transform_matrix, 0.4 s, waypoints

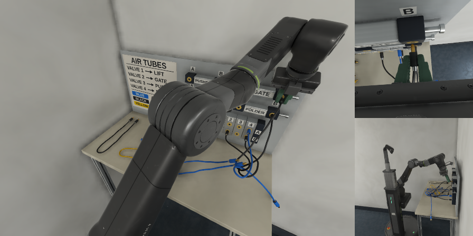R -250 -666 1143, -1 -41 -91, -100 1 1, 13. Base. Head -63 37. Camera -133 -81 1416, 36 -71 -60, -89 -45 0
matrix: -0.006 -1.000 -0.011 -0.250 -0.912 0.010 -0.411 -0.666 0.411 0.008 -0.912 1.143; gripper: 0.013
base: 0.000 0.000 0.000
head: -1.101 0.647

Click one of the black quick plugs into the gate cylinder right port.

matrix: -0.006 -1.000 -0.011 -0.251 -0.911 0.010 -0.411 -0.673 0.412 0.008 -0.911 1.144; gripper: 0.000
head: -1.098 0.648
